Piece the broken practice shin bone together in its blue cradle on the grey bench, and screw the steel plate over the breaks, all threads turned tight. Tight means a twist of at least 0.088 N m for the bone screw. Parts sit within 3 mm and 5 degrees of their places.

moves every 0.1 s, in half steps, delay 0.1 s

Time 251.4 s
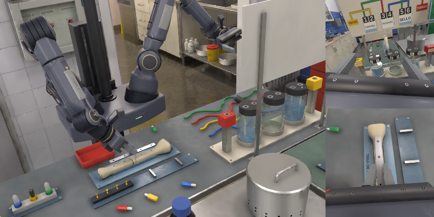C528 R458671491553579531551500414015e396558501 L580611591548508413415527456110e506547621

hold
hold
R498500501
R499506498
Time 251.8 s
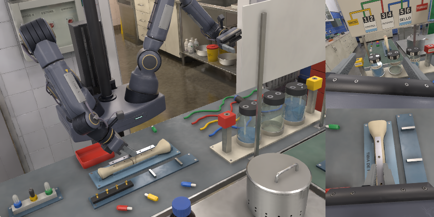C528 R458672492553579531551500414015e396559500 L580611591548508413415527456110e506547621

R499510498
R500510500
R498508501498502501500
R498508501
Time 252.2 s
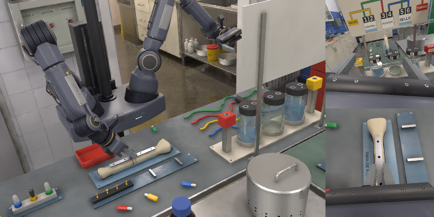C528 R458674491553579531551500414015e397560498 L580611591548508413415527456110e506547621

R498506501
R498504501
R498498501
hold
hold
